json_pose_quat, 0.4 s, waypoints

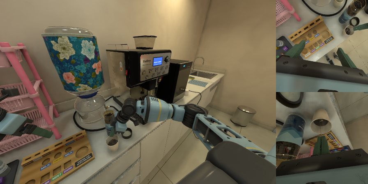R 477 -66 125, 17 49 -86, -98 16 -10, 1. L 464 193 290, 36 -23 -90, -56 -83 -1, 100. Base. Head -26 27. Camera 90 -40 574, 80 -39 -45, -44 -90 0
{"right": {"position": [0.477, -0.066, 0.125], "rotation": [0.232, -0.632, 0.727, 0.135], "gripper": 0.001}, "left": {"position": [0.464, 0.193, 0.290], "rotation": [0.060, 0.932, -0.288, 0.211], "gripper": 0.100}, "base": [0.000, 0.000, 0.000], "head": [-0.459, 0.469]}

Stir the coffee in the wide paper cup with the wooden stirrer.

{"right": {"position": [0.458, -0.071, 0.117], "rotation": [0.228, -0.631, 0.729, 0.138], "gripper": 0.004}, "left": {"rotation": [0.067, 0.933, -0.286, 0.210]}, "head": [-0.441, 0.473]}
